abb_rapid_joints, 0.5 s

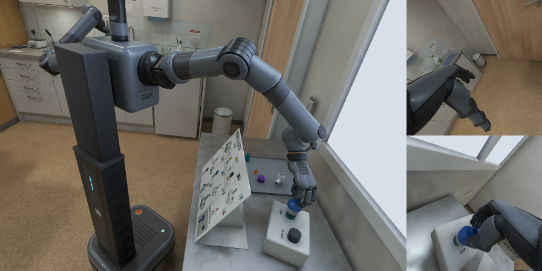R joints 31 115 -92 75 -86 53 -70, 171 -771 980, -2 0 -100, -68 -73 1, 30, tips 17 23 123, 26 70 125, 6 70 124, -13 40 67. L joints -29 61 67 132 87 -96 11, 343 494 1263, 0 0 -100, -100 0 0, 96, tips 17 13 122, 29 -106 123, 6 -107 125, -18 -107 121. Torso joints 772. Base. Camera -501 -783 1526, 72 47 -50, 59 -81 8
T_ROB_R: MoveAbsJ [31.3,115.3,-92.4,74.6,-86.5,53.0,-69.7], vmax, fine, tool0;
T_ROB_R: g_MoveTo 30.3;
T_ROB_R: Set_thumb [16.7,23.3,123.5];
T_ROB_R: Set_index [25.6,70.0,124.9];
T_ROB_R: Set_middle [5.6,70.2,124.3];
T_ROB_R: Set_ring [-13.1,40.1,66.6];
T_ROB_L: MoveAbsJ [-29.2,61.5,66.9,132.1,87.3,-95.8,10.7], vmax, fine, tool0;
T_ROB_L: g_MoveTo 96.0;
T_ROB_L: Set_thumb [16.9,12.7,121.9];
T_ROB_L: Set_index [29.1,-106.0,123.5];
T_ROB_L: Set_middle [5.6,-107.0,124.6];
T_ROB_L: Set_ring [-18.0,-107.0,121.0];
Set_torso [771.9];
Set_base [0.0,0.0,0.0];

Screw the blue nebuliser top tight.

T_ROB_R: MoveAbsJ [34.2,124.2,-104.3,84.8,-91.1,15.9,-103.7], vmax, fine, tool0;
T_ROB_R: g_MoveTo 19.1;
T_ROB_R: Set_thumb [16.7,28.3,123.5];
T_ROB_R: Set_index [24.4,62.0,124.9];
T_ROB_R: Set_middle [5.6,66.0,124.3];
T_ROB_R: Set_ring [-13.1,40.1,66.7];
T_ROB_L: MoveAbsJ [-29.1,61.7,67.0,132.0,87.4,-95.8,10.9], vmax, fine, tool0;
Set_torso [770.7];
